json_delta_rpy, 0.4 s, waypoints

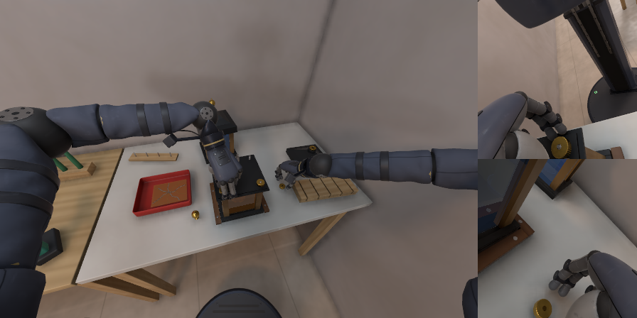R 548 -189 40, 0 0 -100, 89 45 0, 37, tips 15 21 124, 24 73 126, 6 73 125, -10 40 66, -22 39 60. L 414 48 177, 0 1 -100, 84 54 1, 29, tips 14 -24 124, 23 -68 125, 6 -69 125, -10 -42 59, -22 -39 54. Base. Head 0 45. Camera 132 0 590, 71 0 -70, 0 -100 0

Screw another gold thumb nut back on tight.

{"right": {"position": {"x": 0.2, "y": -0.2, "z": 0.0}, "grip": 0.39, "thumb": {"thumb_x": 0.2, "thumb_y": 0.2, "thumb_z": 0.0}, "ring": {"ring_x": 0.0, "ring_y": 0.1, "ring_z": -0.4}, "little": {"little_x": 0.0, "little_y": 0.4, "little_z": -0.1}}, "left": {"position": {"x": 0.1, "y": -1.0, "z": 0.4}, "rotation": {"roll": -0.5, "pitch": 0.0, "yaw": 6.2}, "grip": 0.29, "thumb": {"thumb_x": 0.6, "thumb_y": -2.2, "thumb_z": 0.0}, "index": {"index_x": 0.0, "index_y": 1.9, "index_z": 0.0}, "middle": {"middle_x": 0.0, "middle_y": 1.9, "middle_z": 0.0}, "ring": {"ring_x": 0.0, "ring_y": 0.9, "ring_z": 5.3}, "little": {"little_x": 0.4, "little_y": 0.1, "little_z": 4.3}}, "head": {"pan": 0.0, "tilt": 0.1}}
